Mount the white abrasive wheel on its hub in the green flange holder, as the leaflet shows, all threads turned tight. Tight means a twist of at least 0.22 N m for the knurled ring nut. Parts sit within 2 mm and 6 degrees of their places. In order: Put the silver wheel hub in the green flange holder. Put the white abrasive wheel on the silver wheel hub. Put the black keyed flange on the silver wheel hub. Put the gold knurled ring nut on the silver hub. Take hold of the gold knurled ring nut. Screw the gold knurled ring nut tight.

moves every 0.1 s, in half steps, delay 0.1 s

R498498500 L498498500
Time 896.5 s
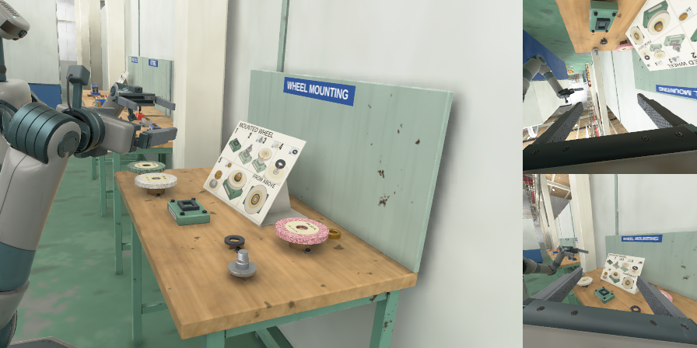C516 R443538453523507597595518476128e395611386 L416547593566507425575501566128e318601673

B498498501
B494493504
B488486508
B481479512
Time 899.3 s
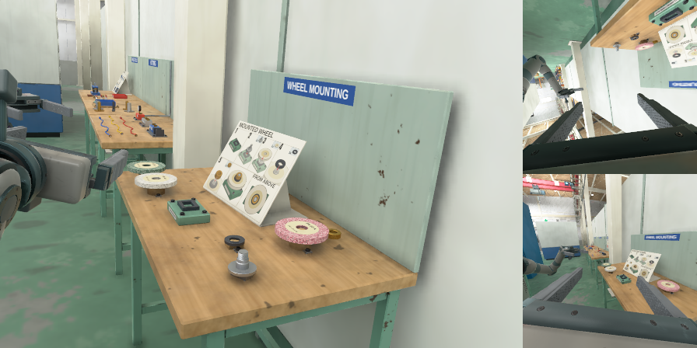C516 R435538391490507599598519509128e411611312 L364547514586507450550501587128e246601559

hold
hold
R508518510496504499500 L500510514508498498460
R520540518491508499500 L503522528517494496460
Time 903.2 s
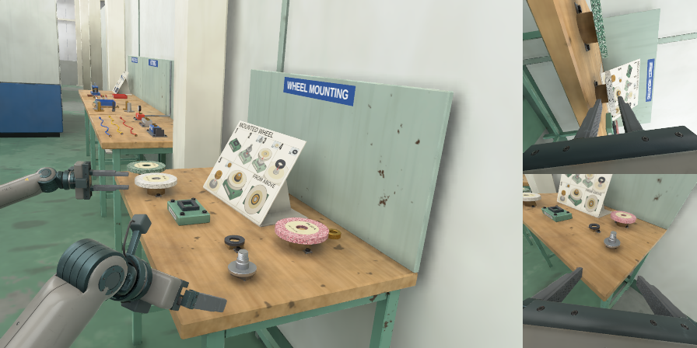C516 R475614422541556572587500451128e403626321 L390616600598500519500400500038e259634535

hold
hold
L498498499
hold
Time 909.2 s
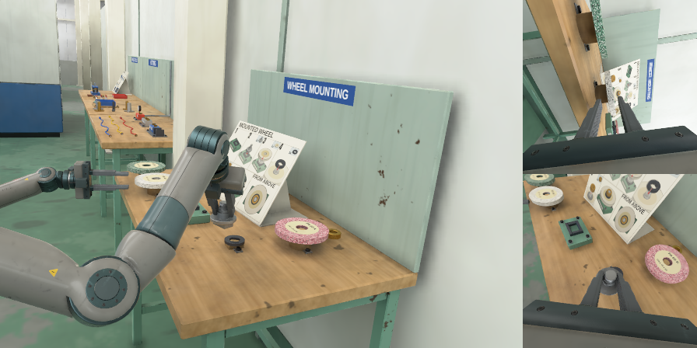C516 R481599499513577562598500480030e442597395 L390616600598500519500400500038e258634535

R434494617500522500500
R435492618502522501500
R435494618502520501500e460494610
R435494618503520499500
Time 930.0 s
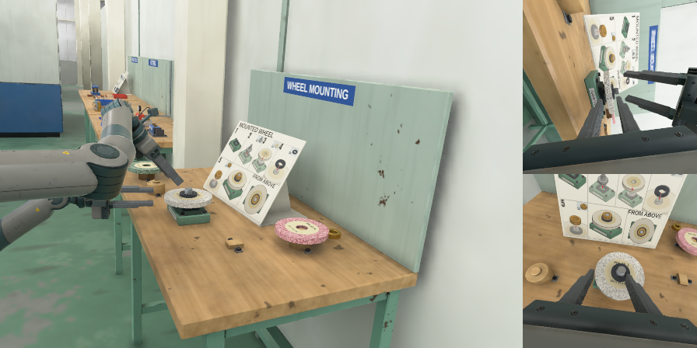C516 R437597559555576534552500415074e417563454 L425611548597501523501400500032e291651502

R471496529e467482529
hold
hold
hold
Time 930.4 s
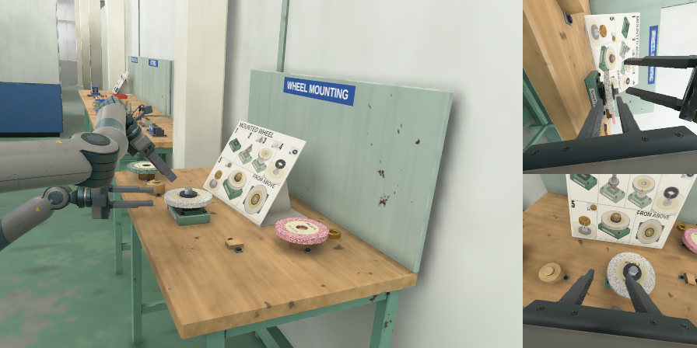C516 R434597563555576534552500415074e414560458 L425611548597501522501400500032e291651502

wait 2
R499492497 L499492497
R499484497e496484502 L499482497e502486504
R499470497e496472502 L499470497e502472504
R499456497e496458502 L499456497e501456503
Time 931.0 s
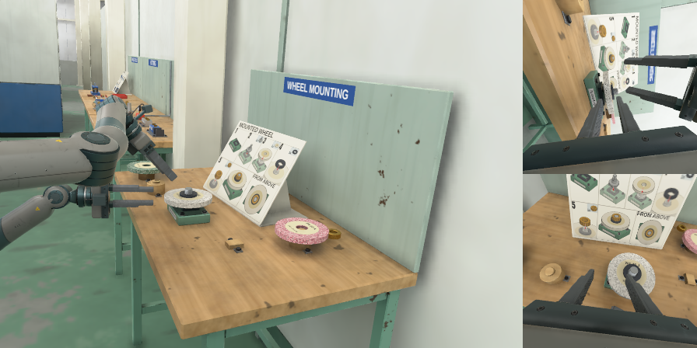C516 R434595563555576534552500415074e414558458 L425609548597501522501400500032e291649503

R498446496e496450502 L499446497e502448501
R498434496e496442502 L499434497e505442503
R499430497e495438504 L499430497e507440504
R499434497e496440502 L499434497e505440503
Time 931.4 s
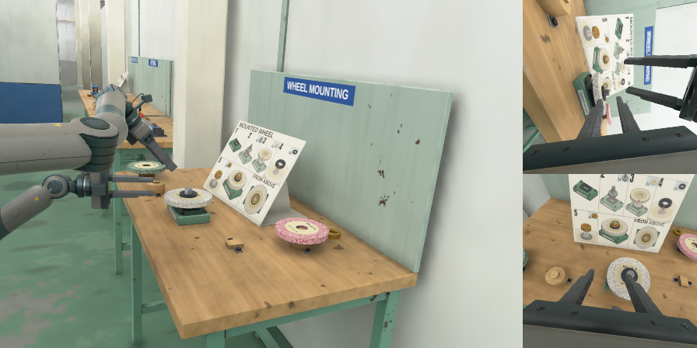C516 R434586563555576534552500415074e414549458 L425600548597501522501400500032e292641503

R501436496e496440502 L499436497e505440503
R501442496e496444502 L499440497e503442502
R501440496e496444502 L499440497e503442502
R499440497e496444502 L499440497e502442504
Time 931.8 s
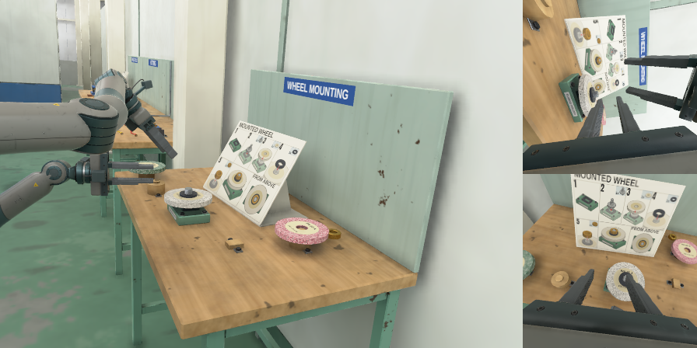C516 R434576563555576534552500415074e414540458 L425590548597501522501400500032e292632503

R499442497e496444502 L499442497e501442503
R499440497e496444502 L499442497e502442504
R499444497e496446502 L499444497e502442501
R498442496e496444502 L501442496e502442501
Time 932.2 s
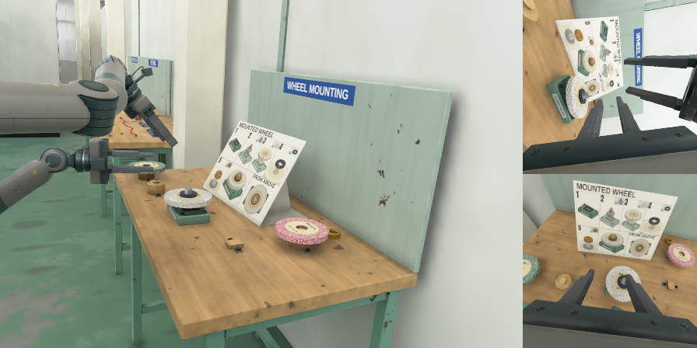C516 R434567563555576534552500415074e414531458 L425581548597501522501400500032e292622503

R498442496e496444502 L501440496e503440502
R499440494e496444502 L499440497e502440504
R501438496e496442502 L499438497e502440504
R501438496e496442502 L499438497e502440504
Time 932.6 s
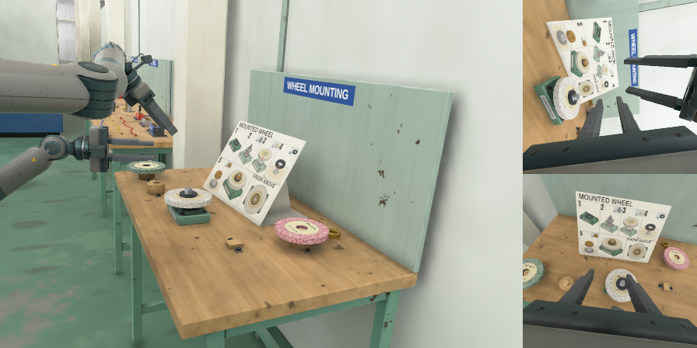C516 R434558563555576534552500415074e414522458 L425572548597501522501400500032e292613503

R499438497e495442504 L499438497e502440504
R499440497e495442504 L499440497e503440502
R499440497e495444504 L499440497e503440502
R499442497e496444502 L499442497e502442501
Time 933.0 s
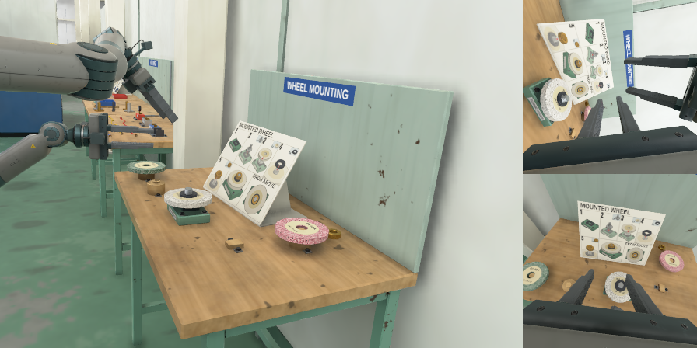C516 R434549563555576534552500415074e414512458 L425562548597501522501400500032e292604503

R501448496e496448502 L499450497e499442502
R499460494e496456502 L501460496e496448502
R499472494 L501472496e496464502
Le501480503
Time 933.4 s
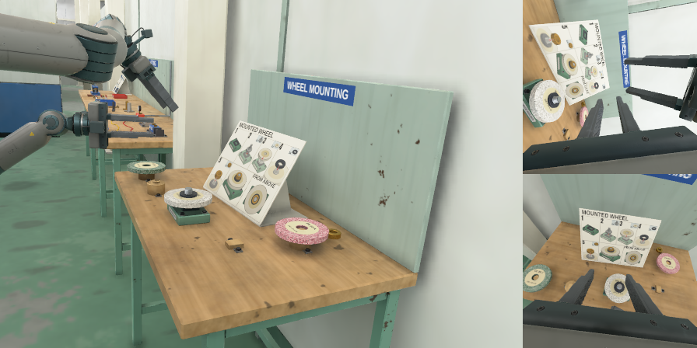C516 R434542563555576534552500415074e414505458 L425556548597501522501400500032e291596502

L499492497
hold
hold
B501500498
B505499492
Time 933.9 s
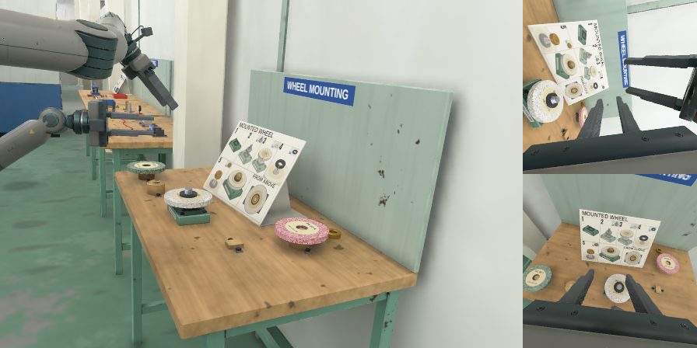C516 R434541563555576534552500415074e414504457 L425555548597501522501400500032e291595503

B512497482
B520496471
B528494461
B534492452
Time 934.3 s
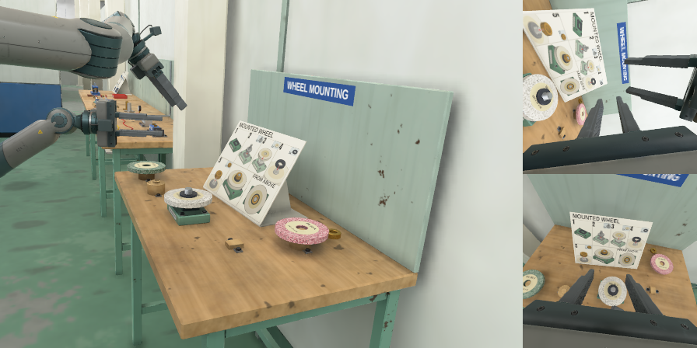C516 R449541556557576530546500411074e425504451 L439555542599501516501400500032e306595506

B539491444
B543490437
B547488431
B549487427
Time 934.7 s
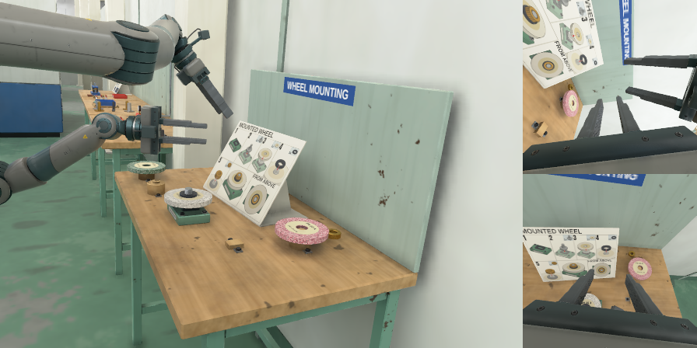C516 R489541535562576520530500405074e448504434 L477555522600501498501400500032e341595510

B551487424
L499498496 B552487423
B552487424
R496496497 B550487427
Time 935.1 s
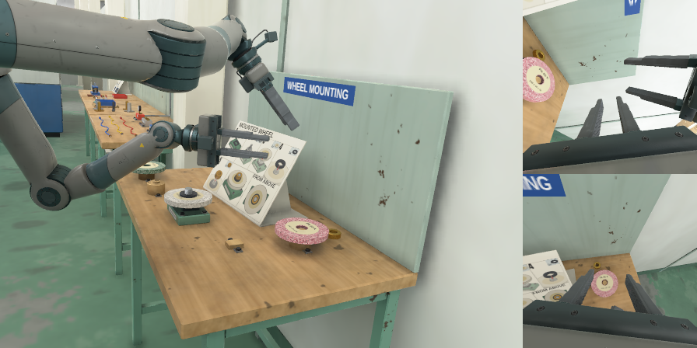C516 R534541496564576505508500400074e470504408 L519555487597501476501400500032e384595506

B547488431
B543489436
B538491443
B533492451
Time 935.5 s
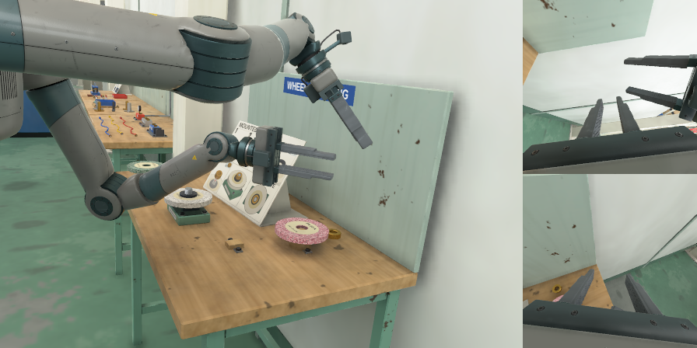C516 R565541454564577492487500401074e485504382 L549555448590501457501400500032e419595495

B527494460
B520496470
B513498481
B506499492
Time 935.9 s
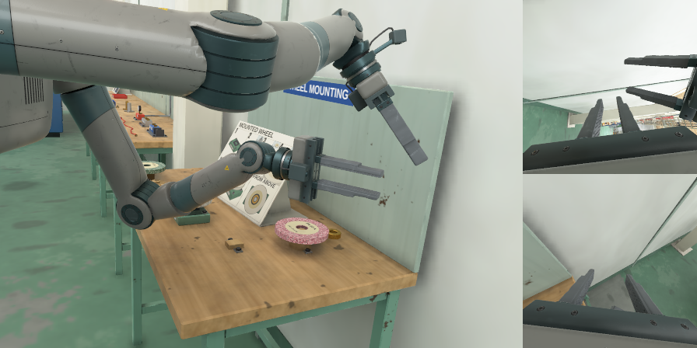C516 R578541429563577486477501403074e490504368 L562555425585501447501400499032e435595487

hold
hold
E506500
E526501
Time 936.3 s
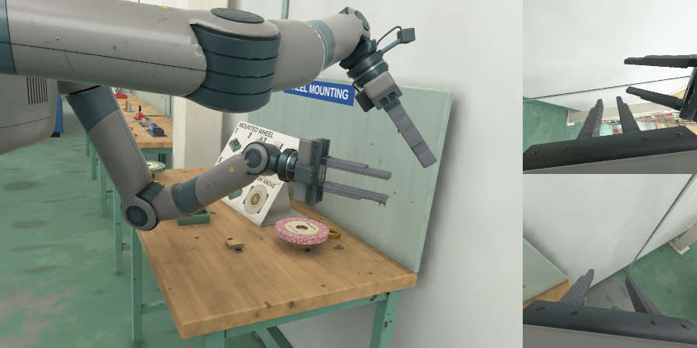C516 R578541428563576485476500403074e490504368 L561555424585501447501400500032e435595487

E557503
E591504
E619505
E635506
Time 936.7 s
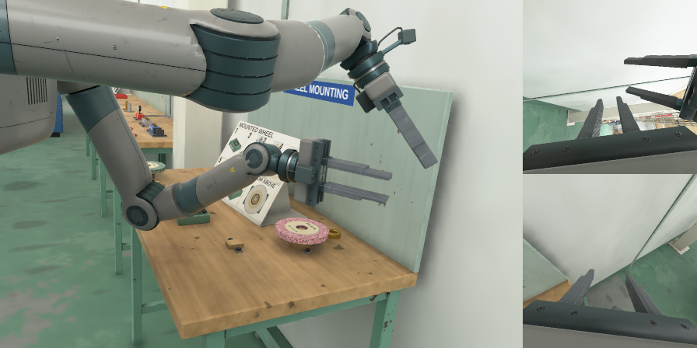C516 R579541428563576485476500403074e490504368 L562555423585501447501400499032e435595487

E637506
E625506
E600505
E566503
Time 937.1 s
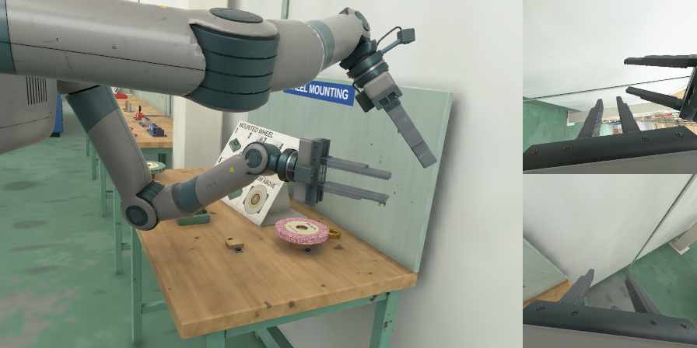C516 R579541428563576485476500403074e490504368 L562555424585501447501400499032e435595487

hold
hold
hold
hold
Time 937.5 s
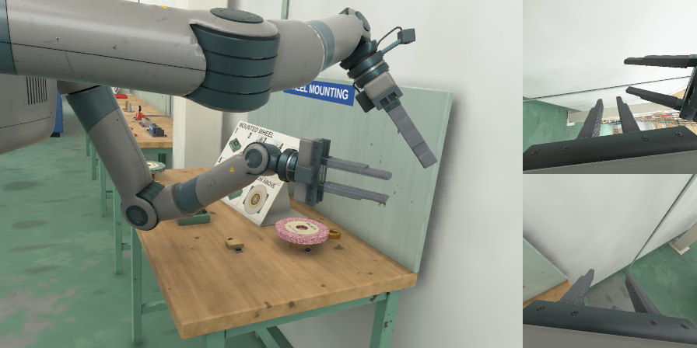C516 R579541428563576485476500403074e490504368 L562555424585501447501400499032e435595487

hold
hold
L499508516507502504540
L500518534514506508540
L500532559524512516531
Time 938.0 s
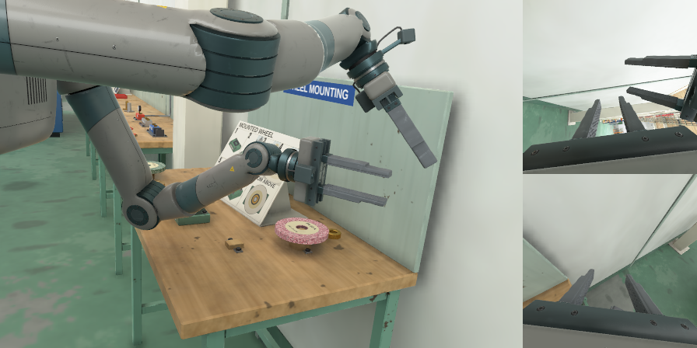C516 R579541428563576485476500403074e490504368 L562556426584504446503400497072e436594490

L501544578530516521500
L501552592535518524500
L500558599537518525500
L499558600538520527500e540420633
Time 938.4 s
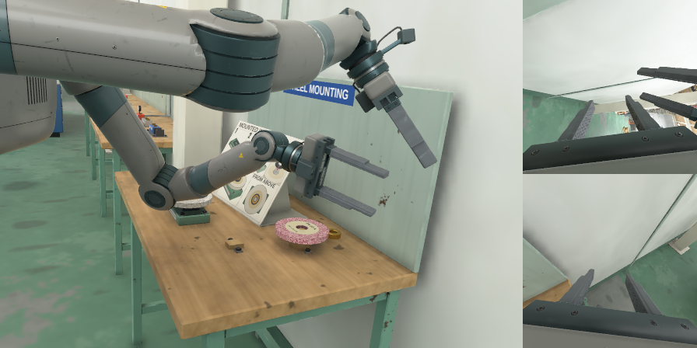C516 R579541428563576485476500403074e490504368 L563565439577524441513403478074e442586512

L499556603538520527500
L499556603538520527500
L500556605540520525500
L497556605540520525500
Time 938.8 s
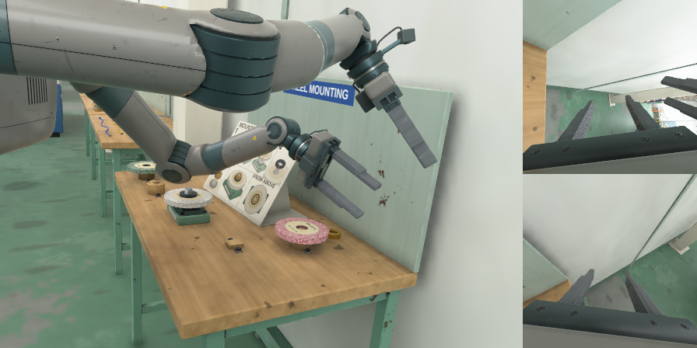C516 R579541428563576485476500403074e490504368 L563574456566547441523413457074e447573530

L497554607540520525500e537424557
L497554607540520528500e540430542
L497552607540520528500
L496552609540518528500
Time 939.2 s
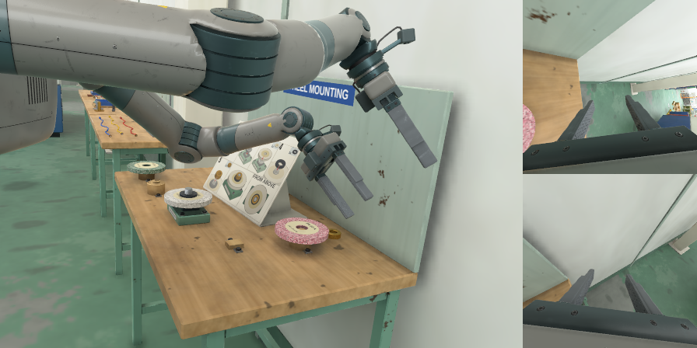C516 R579541428563576485476500403074e490504368 L564584473551567447529428436074e452561539

L496552609538518527500
L494552610538518527500
L496552612540518525500
L496550612540518525500
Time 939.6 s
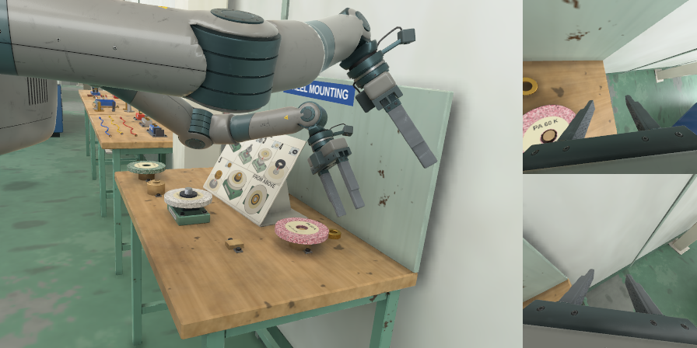C516 R579541428563576485476500403074e490504368 L564593491535584459530448420074e459552542

L497550610540520525500
L497550610541520527500e558454470
L496548612541518527500e561458462
L496546612541518527500
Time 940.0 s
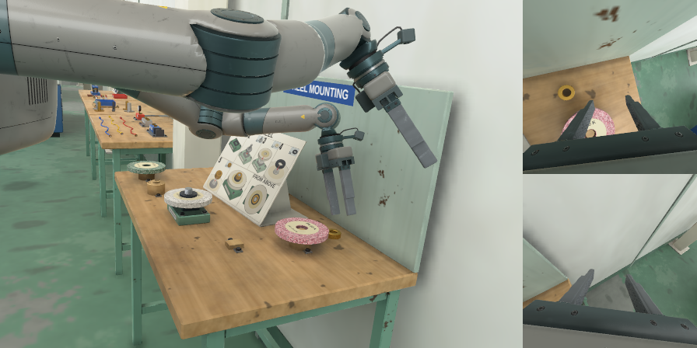C516 R579541428563576485476500403074e490504368 L564602509519595475526471408074e467544539

L496546612540518525500
L496552606538518524500
L496556595535516521500
L497556568525510514500
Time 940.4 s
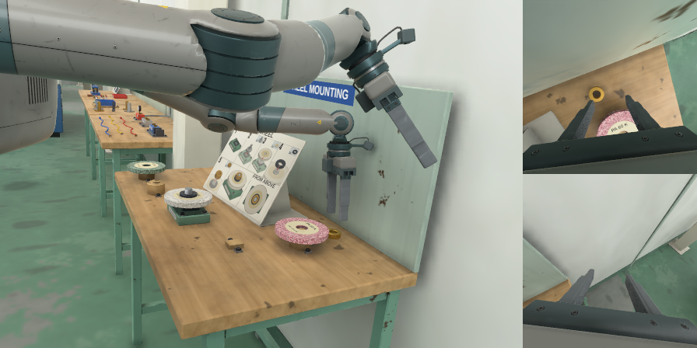C516 R579541428563576485476500403074e490504368 L564610526504600493519493402074e475538532

L497552537
L497538514508502503500
hold
hold
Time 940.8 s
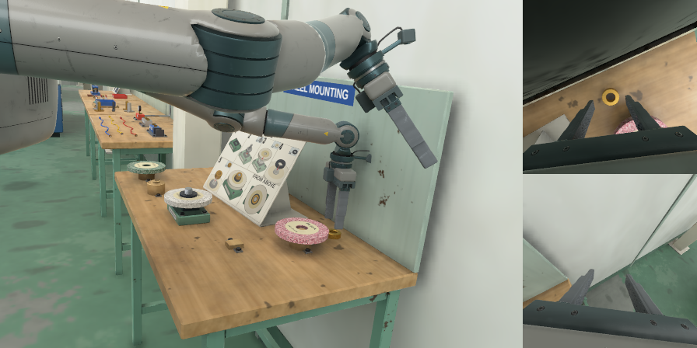C516 R579541428563576485476500403074e490504368 L564618531500600500517500401074e479538527

hold
hold
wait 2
L496496496
L496496493
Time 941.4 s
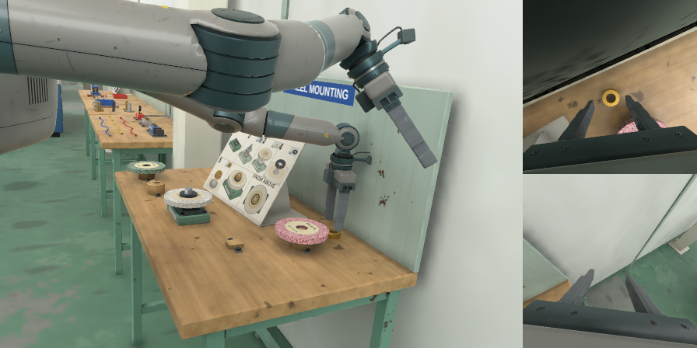C516 R579541428563576485476500403074e490504368 L564618531500600500517500401074e479538527

hold
L496496496
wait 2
L497512497499500499500
L499530493
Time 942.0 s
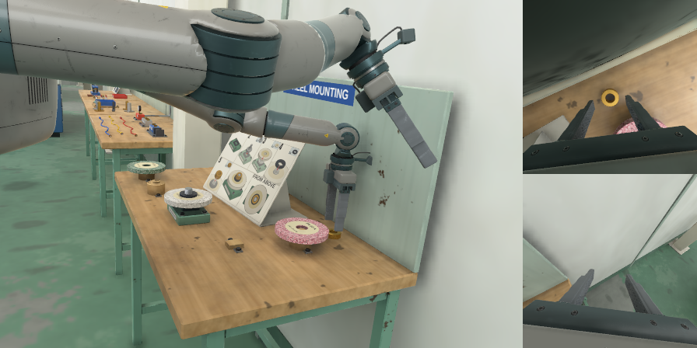C516 R579541428563576485476500403074e490504368 L564618531500600500517500401074e479538527

L499540493
L497540494
L497526497
hold
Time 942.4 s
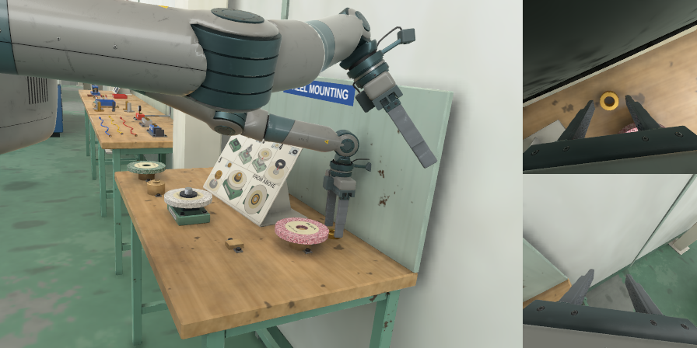C516 R579541428563576485476500403074e490504368 L564624530500600500517500401074e480539523

L496502499
hold
hold
L494496497500500500460
L494496497500500500460
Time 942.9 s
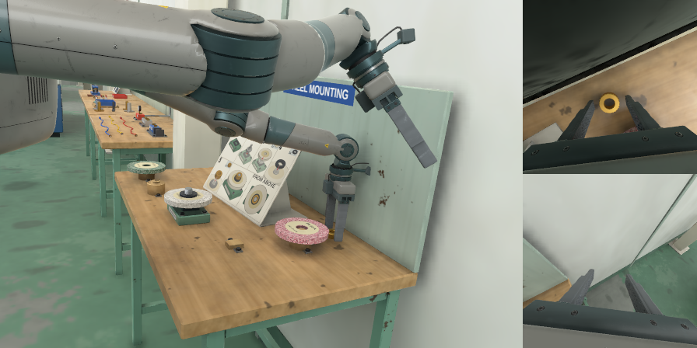C516 R579541428563576485476500403074e490504368 L564626531500600500517500401074e480540522

L494494497500500500460
L496496496500500500460
L496494496500500500490
L494494497500500500490
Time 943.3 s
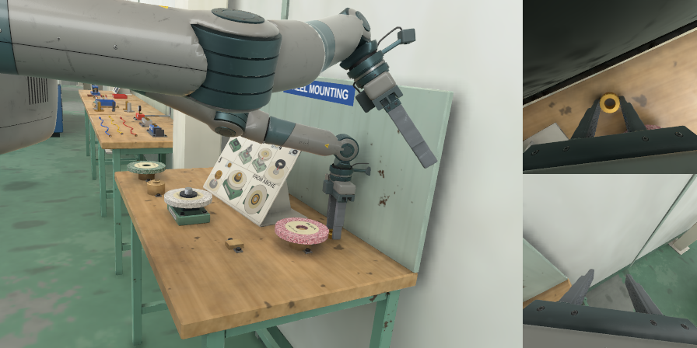C516 R579541428563576485476500403074e490504368 L564626530500600500517500401045e481539522

L494494497500500500490
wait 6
L494494497
hold
hold
L487472499501498499500
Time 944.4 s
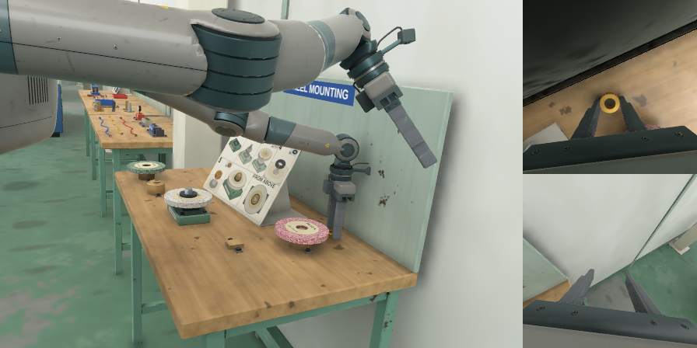C516 R579541428563576485476500403074e490504368 L564626530500600500517500401045e481539522

L480446500501496499500
L469414503499492499500e465496561
L459390504497490500500
L451376504499486501500
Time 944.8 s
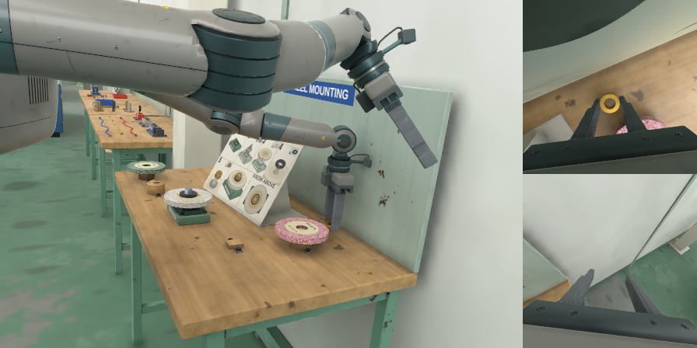C516 R579541428563576485476500403074e490504368 L561616531501600500520500402045e475539532

L441374503500482500500
L418398491499476501500
L394428482499470501500
L374458473499464501500e415518574
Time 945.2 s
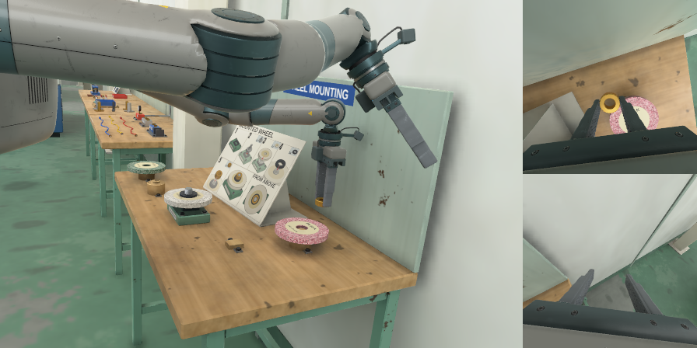C516 R579541428563576485476500403074e490504368 L550599531501600500532500405045e465537546

L364478472499460501500e409522568
L359488472499458501500e407518565
L357492476497458503500e407510562
L356492480497456503500
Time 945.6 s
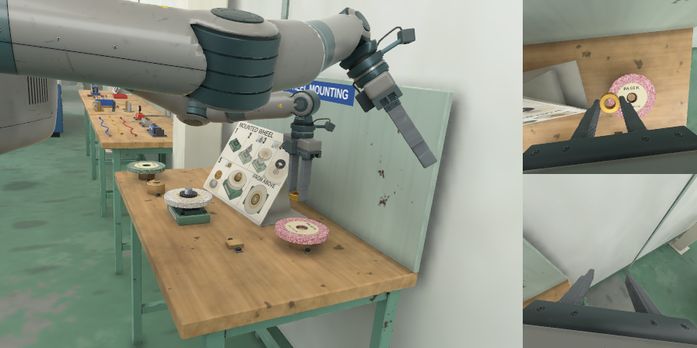C516 R579541428563576485476500403074e490504368 L528596527502600500552499415045e449540558

L356494489497456503500
L356494497499454501500
L356494508499454501500
L357494518499454501500
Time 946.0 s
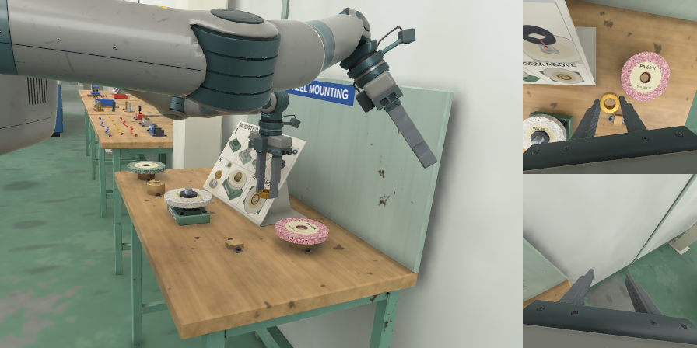C516 R579541428563576485476500403074e490504368 L506596526502600500572499430045e432535569

L360494530499454501500
L364492540499456501500
L370492548499456501500
L378492554500460503500
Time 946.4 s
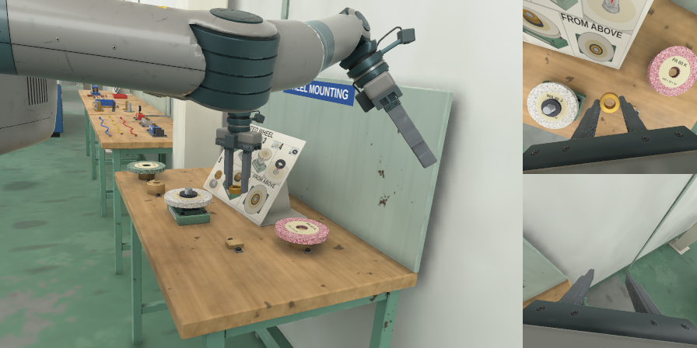C516 R579541428563576485476500403074e490504368 L484596533502600500586499450045e414515580

L387490556499460501500
L390490562499460501500e470282496
L388490572499460501500
L390490576499460501500
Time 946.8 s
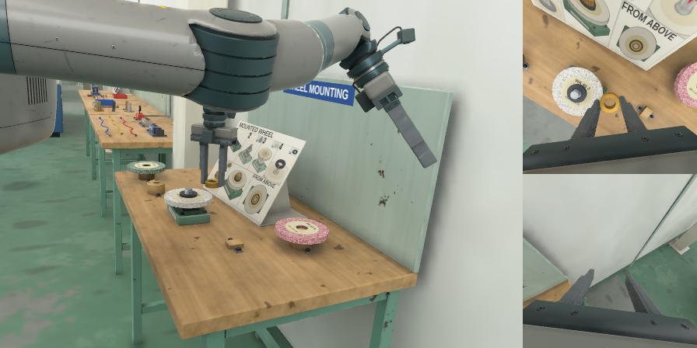C516 R579541428563576485476500403074e490504368 L467595542501600500595499470045e408480582

L394492578500462500500
L412498565500468500500
L436508547501478501500
L462520527501486501500
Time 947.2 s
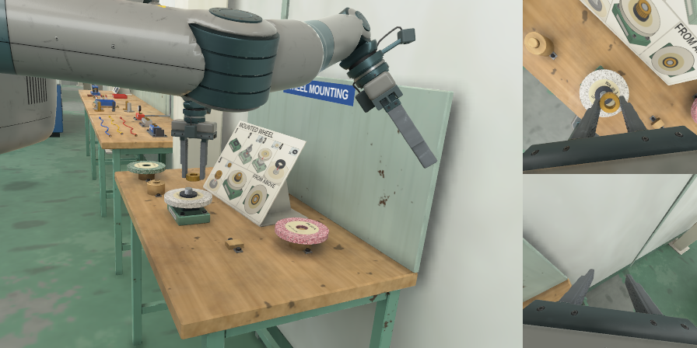C516 R579541428563576485476500403074e490504368 L453595553501600500599499488045e403462578

L482528513
L492524503
L497514500
hold
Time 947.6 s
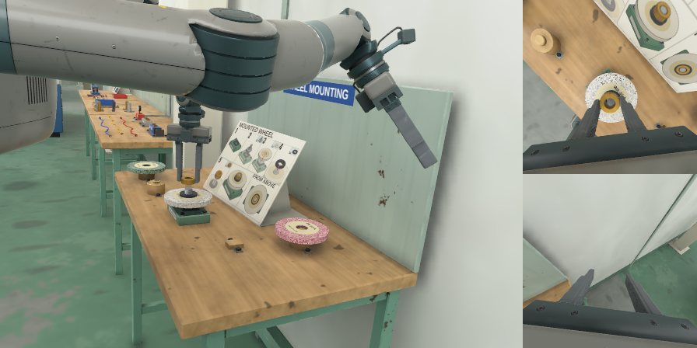C516 R579541428563576485476500403074e490504368 L451599555500600500600500491045e403464579

L496500499
hold
hold
hold
hold
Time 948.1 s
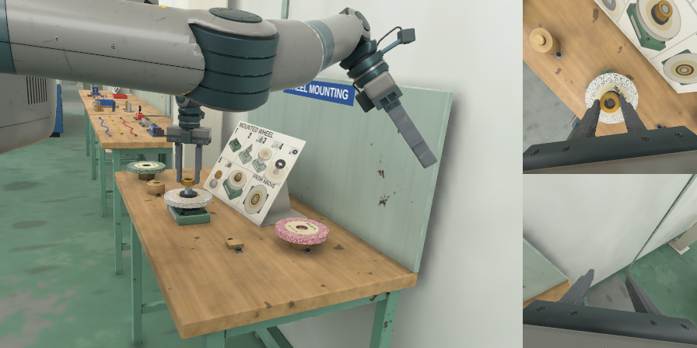C516 R579541428563576485476500403074e490504368 L451600555500600500600500491045e404465579

hold
L499498499
L501498499
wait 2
L499498499
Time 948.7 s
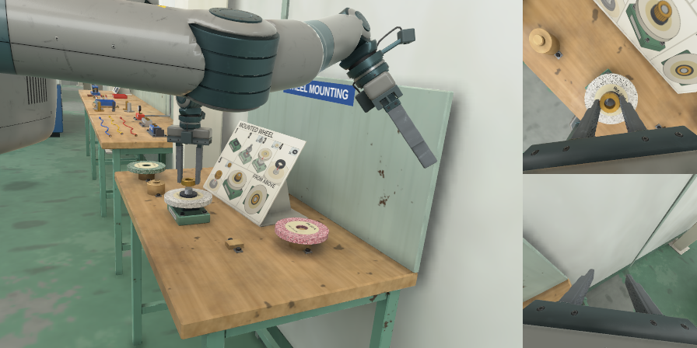C516 R579541428563576485476500403074e490504368 L451600555500600500600500491045e404465579

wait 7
L497496489
L497494480
L499500479
L500506483
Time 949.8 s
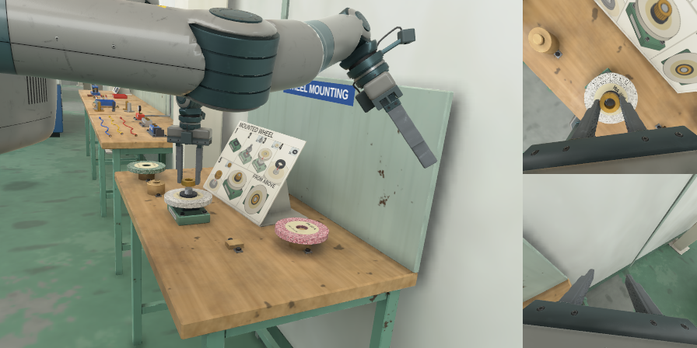C516 R579541428563576485476500403074e490504368 L451600554500600500600500491045e404466579

L499514490
L499518493
L497518497
L497518497500494500500
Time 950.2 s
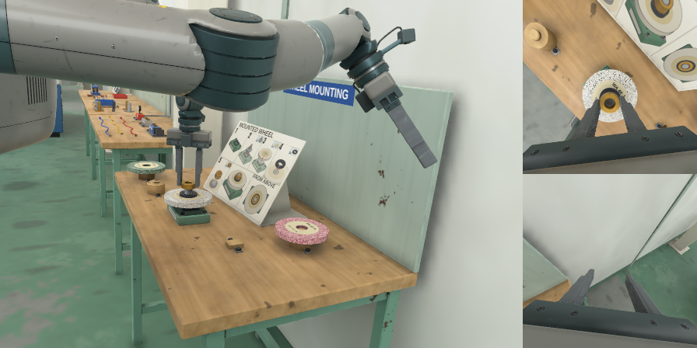C516 R579541428563576485476500403074e490504368 L451603553500600500600500491045e404469580

L497512497500458500500
L499504499500418500500
L497498497499386499500
L497498497499370499500
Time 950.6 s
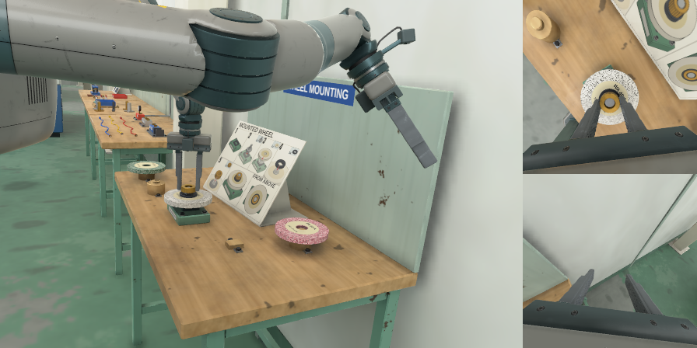C516 R579541428563576485476500403074e490504368 L451605553501600500599499516046e404472581

L497498497500364500500
L496498499499362499500
L494498497499362501500
L493498499499362501500
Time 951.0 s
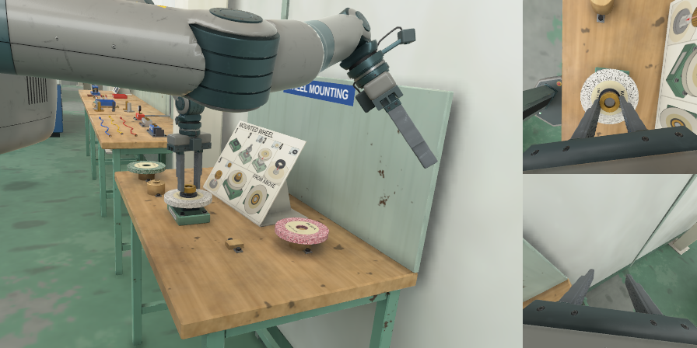C516 R579541428563576485476500403074e490504368 L452605553501600500563499578046e402473581

L494500497499362501500
L496498496500362500500
L497498494500362500500
L497498494499362499500
